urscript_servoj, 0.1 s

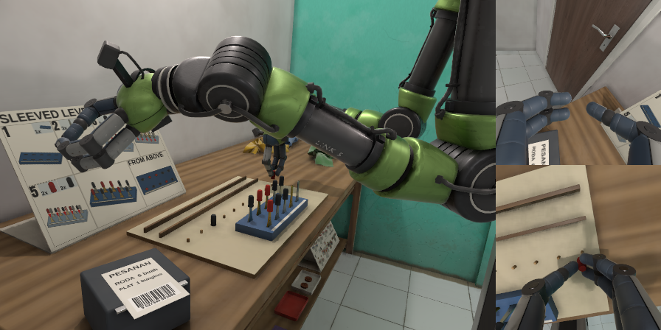R joints 8 7 97 41 -100 99, 512 -207 63, 0 0 -100, -14 -99 0, 2, tips 0 -8 145, 12 11 146, -12 11 146. L joints 36 -12 128 44 -49 86, 509 474 262, 65 57 -51, 75 -58 32, 20, tips 0 19 130, 12 -18 131, -12 -18 130. Torso joints 647. Base. Camera 109 739 364, 44 -86 -27, -88 -47 4
servoj([0.1334, 0.1218, 1.6929, 0.7141, -1.7534, 1.7310]) # right
rq_move(251) # right
set_thumb([0.000, -0.008, 0.145]) # right
set_index([0.012, 0.011, 0.146]) # right
set_middle([-0.012, 0.011, 0.146]) # right
servoj([0.6295, -0.2059, 2.2409, 0.7765, -0.8476, 1.4953]) # left
rq_move(216) # left
set_thumb([0.000, 0.019, 0.130]) # left
set_index([0.012, -0.018, 0.131]) # left
set_middle([-0.012, -0.018, 0.130]) # left
set_torso([0.647])
set_base([0.000, 0.000, 0.0000])

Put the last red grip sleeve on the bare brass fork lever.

servoj([0.0536, 0.0769, 1.8820, 0.7229, -1.8142, 1.8874]) # right
rq_move(254) # right
set_thumb([0.000, -0.005, 0.144]) # right
set_index([0.012, 0.008, 0.145]) # right
set_middle([-0.012, 0.008, 0.145]) # right
servoj([0.6304, -0.2062, 2.2412, 0.7776, -0.8481, 1.4946]) # left
rq_move(215) # left
set_base([0.000, 0.000, -0.0003])
